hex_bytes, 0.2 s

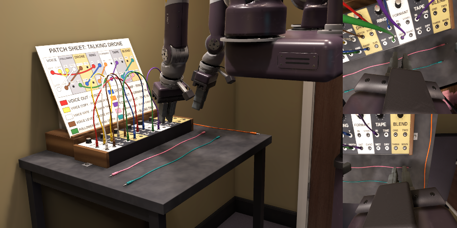R 83 301 1350, -28 95 14, 44 0 90, 15. L -28 310 1225, -16 93 32, 90 0 44, 15. Base. Camera 409, -1 24 97, 100 3 0

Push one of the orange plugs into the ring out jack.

800800800800800800D747E27FC7D3800800800D75800800800
